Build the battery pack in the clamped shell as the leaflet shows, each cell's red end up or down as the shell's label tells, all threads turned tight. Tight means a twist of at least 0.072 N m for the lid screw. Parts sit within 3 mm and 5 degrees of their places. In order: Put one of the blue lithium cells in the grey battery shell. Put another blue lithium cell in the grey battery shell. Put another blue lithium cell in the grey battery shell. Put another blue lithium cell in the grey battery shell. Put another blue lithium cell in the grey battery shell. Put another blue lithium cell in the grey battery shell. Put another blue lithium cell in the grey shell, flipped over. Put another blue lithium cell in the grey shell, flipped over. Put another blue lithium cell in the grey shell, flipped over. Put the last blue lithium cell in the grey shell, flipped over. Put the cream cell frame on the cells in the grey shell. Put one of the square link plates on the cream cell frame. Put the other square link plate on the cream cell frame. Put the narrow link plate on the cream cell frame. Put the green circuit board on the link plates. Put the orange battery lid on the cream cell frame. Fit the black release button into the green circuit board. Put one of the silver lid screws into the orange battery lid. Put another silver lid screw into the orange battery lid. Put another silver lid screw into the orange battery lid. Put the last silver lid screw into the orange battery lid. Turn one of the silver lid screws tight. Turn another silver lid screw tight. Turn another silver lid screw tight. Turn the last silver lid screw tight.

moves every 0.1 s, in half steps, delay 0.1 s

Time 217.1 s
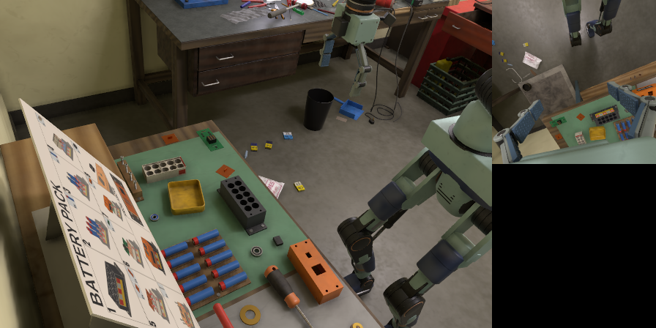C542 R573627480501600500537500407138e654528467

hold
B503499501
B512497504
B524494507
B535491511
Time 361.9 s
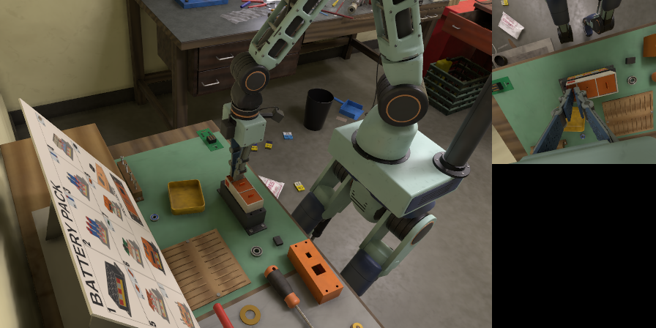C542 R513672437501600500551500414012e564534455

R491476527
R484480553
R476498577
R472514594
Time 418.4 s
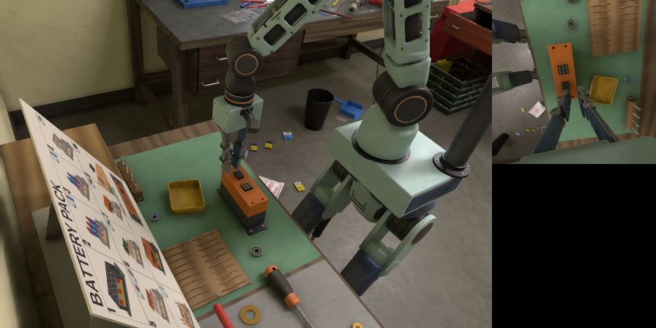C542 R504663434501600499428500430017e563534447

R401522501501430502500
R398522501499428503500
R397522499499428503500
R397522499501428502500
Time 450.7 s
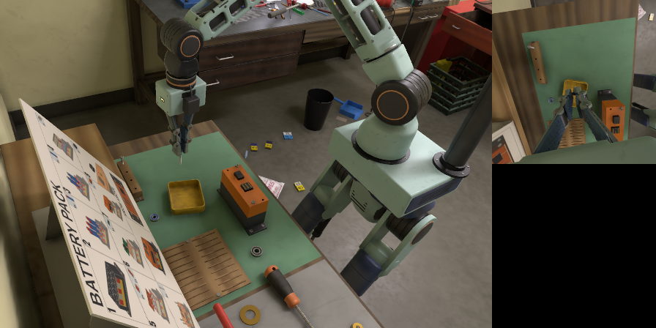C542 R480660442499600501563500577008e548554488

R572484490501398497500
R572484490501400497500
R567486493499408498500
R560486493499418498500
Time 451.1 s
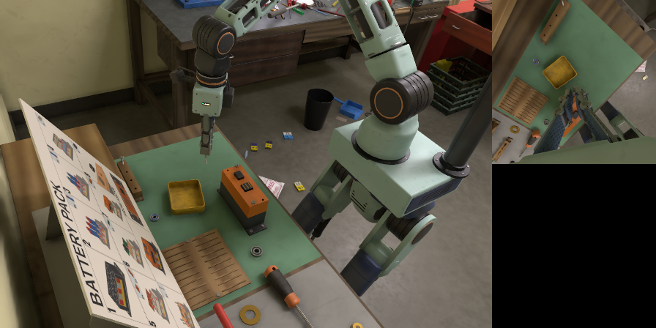C542 R496656441499600501493499600008e557552496

R548490493501434497500
R537496495502448499500e510512527
R524508497502466499500e501514521
R511518498499484498500
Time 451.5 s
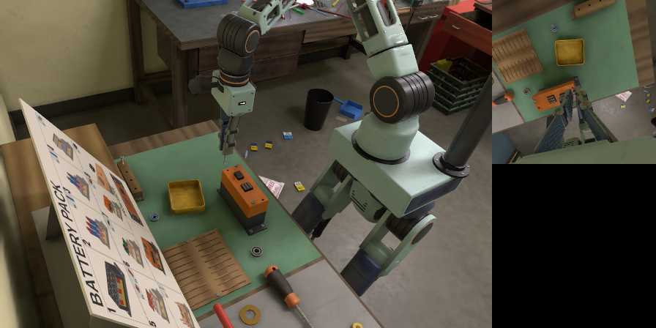C542 R505655440499600501452498588008e560553501

hold
R500506500
hold
hold
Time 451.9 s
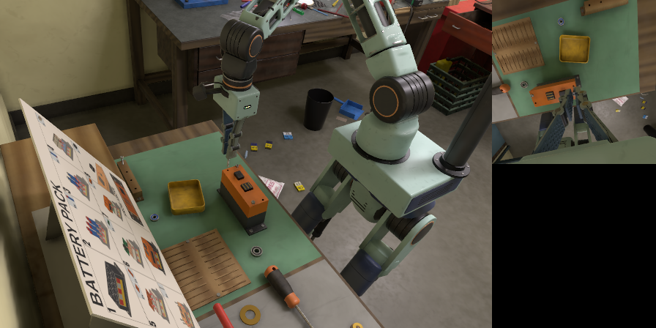C542 R506657439499600501445499584008e559555502

R500502500498500501500
R502506499
R502508499498500501500
R500508500
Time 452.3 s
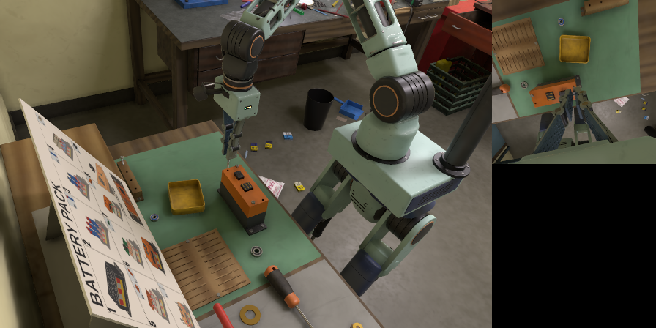C542 R507658439499600500445499584008e559555503

R500510500
R500510500
R500510500
R500508500
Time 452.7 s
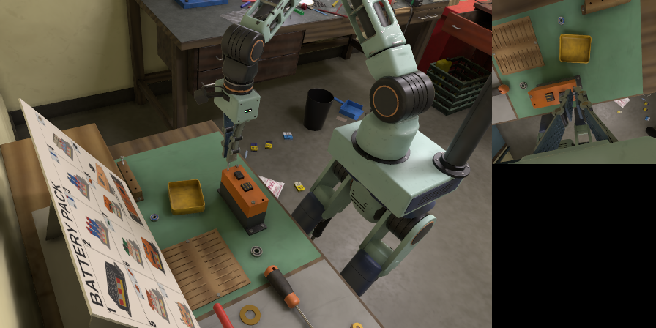C542 R506660439499600500445500584008e559556503

hold
hold
hold
R500504500500496500500
R500512500500488500500
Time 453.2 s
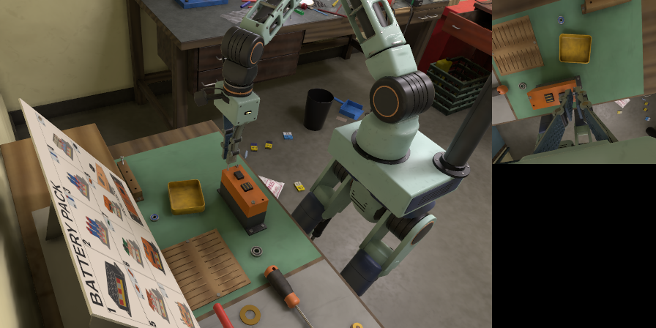C542 R506661439499600500445500584008e558557503

R500522500500478500500
R498528501500470500500
R498530501500470500500
R498526501500474500500
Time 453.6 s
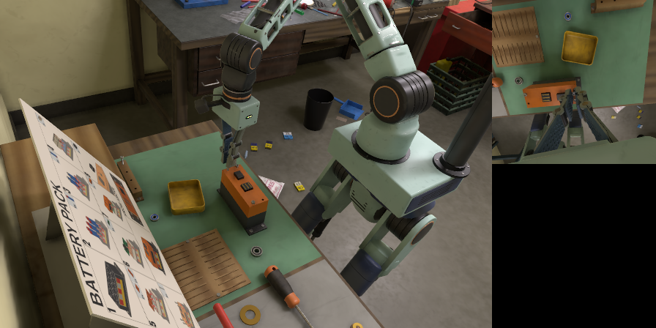C542 R506666439499600499431500573008e555561505

R500520500500484500500
R500516500
R500510500
R498506501500508500500
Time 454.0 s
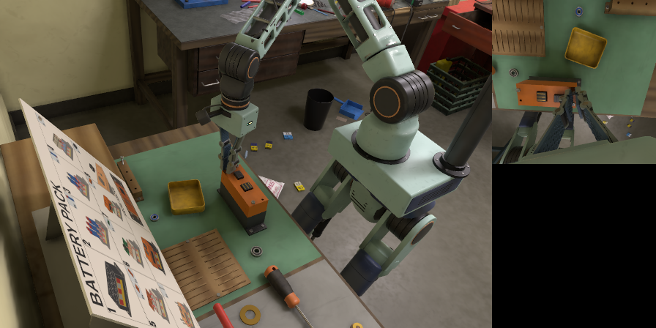C542 R506669439499600499424500565008e553563505

R498506501499548498500
R498506501499590498500
R500506500499610498500e510460463
R498504501502618499500
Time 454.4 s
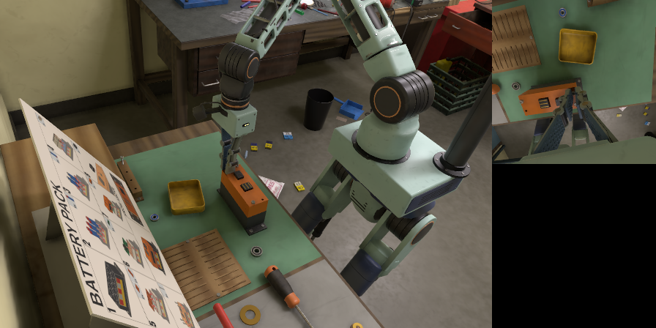C542 R506670439500600499459501591008e555557500

R498504501501618497500
R498504501499618498500e510462456
R498504501499618498500
R498504501499616498500
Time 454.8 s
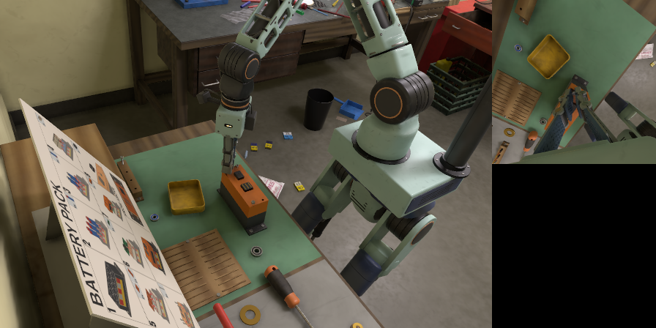C542 R506670439500600499543501590008e557548490

R498504501500614500500
R498504501500618500500
R498504501499618498500e506476454
R498504501499618498500
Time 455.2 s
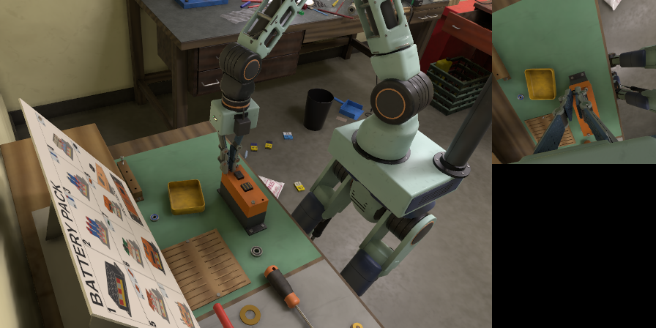C542 R506670439499600499596501527008e559541479

R498504501499616498500
R498504501499616498500
R498504501497616499500
R500504500498616501500e507490467
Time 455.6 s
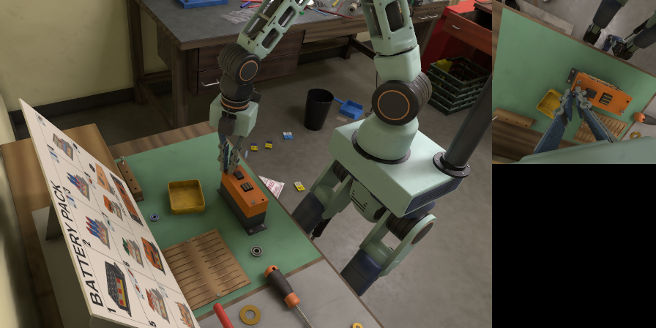C542 R506670439500600499584500445008e560538470

R500504500500616500500
R498504501499618498500
R498504501497618499500
R498504501498618501500
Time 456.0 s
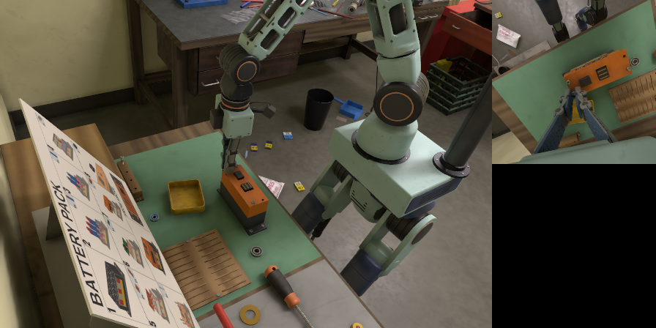C542 R506670439500600500514500401008e562536463

R498506501498618501500
R498506501497616499500
R498506501497618499500e502498480
R498506501500616500500
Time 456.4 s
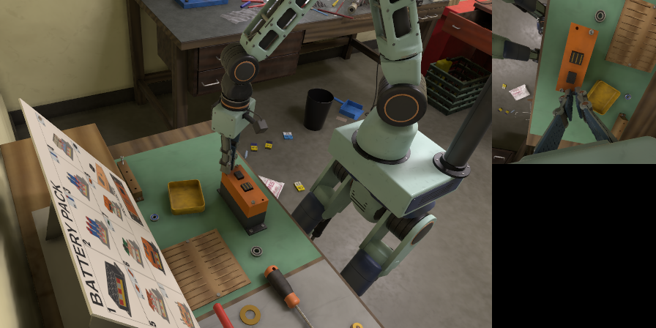C542 R506670439500600499434499425008e563535456

R498506501500616500500
R498506501497616499500
R498506501497616499500
R498506501500614500500e499498484
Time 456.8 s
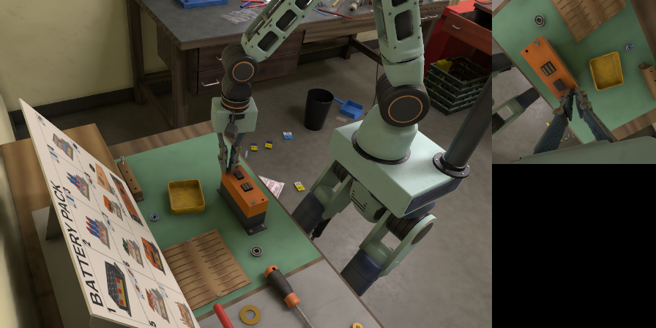C542 R507669439500600499400500501008e563534451

R498506501498616501500
R498506501498618501500
R498506501498616501500
R498506501498608501500
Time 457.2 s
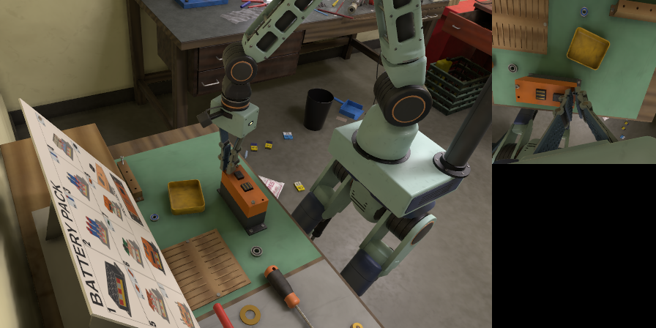C542 R507669439500600499427501569008e563534448

R497506502498570501500
hold
hold
hold
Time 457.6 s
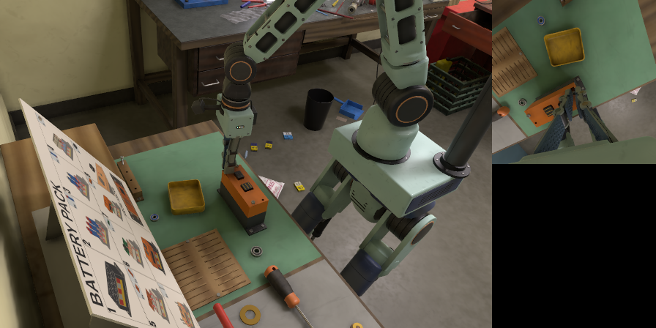C542 R507670439500600499470501596008e564534445

R497504502501500502510
R497504502501500502505
hold
hold
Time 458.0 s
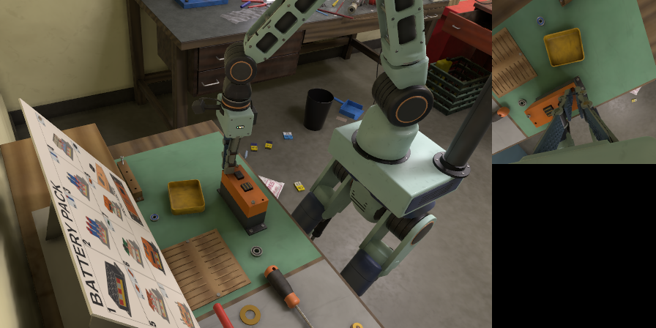C542 R507669439500600499471501596013e564534445

R498506501
hold
hold
R497492499
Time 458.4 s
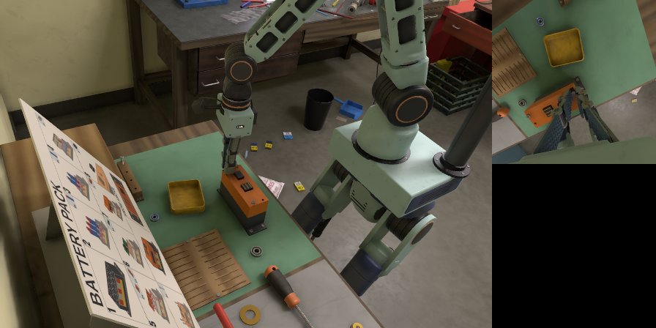C542 R507669439499600499471501596012e564534445

R496480500500498500504
R485478502500480500500
R471484507500460500500
R454496510502440499500
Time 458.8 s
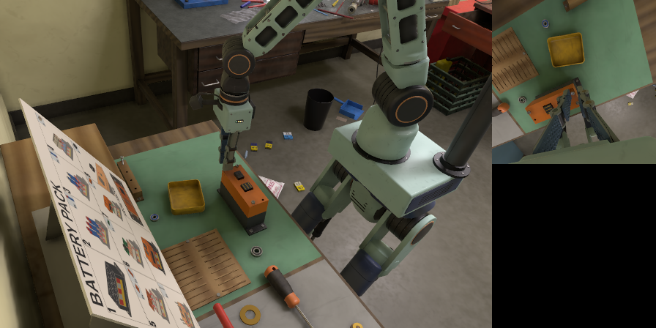C542 R503666440500600499457501590017e565533446

R444504512501422502500e459520521
R433508514501406502500e450524530
R425506517501398502500e447530532
R423506516501396502500e448534533
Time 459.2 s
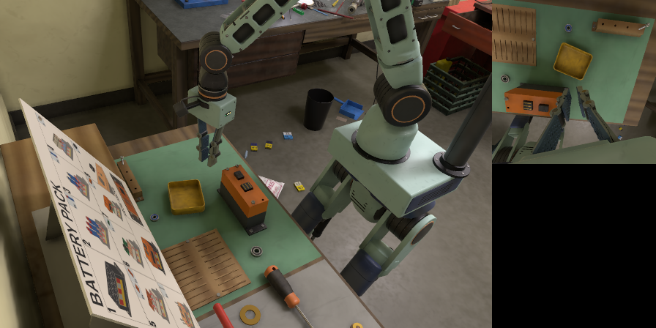C542 R491666442500600500415500553017e557537449

R425508517501398502500
R426506519501396502500
R425508517501394502500
R425508517501396502500
